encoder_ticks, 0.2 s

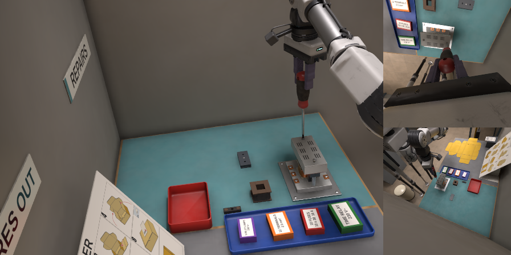R joints -42 108 59 118 -122 -107 74, 566 -132 279, 1 0 -100, 35 -94 0, 31. Torso joints 620. Base. Camera 846 821 785, 2 -85 -53, -99 6 -13
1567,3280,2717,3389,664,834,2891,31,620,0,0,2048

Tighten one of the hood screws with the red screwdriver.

1570,3272,2715,3394,667,831,3249,22,620,0,0,2048
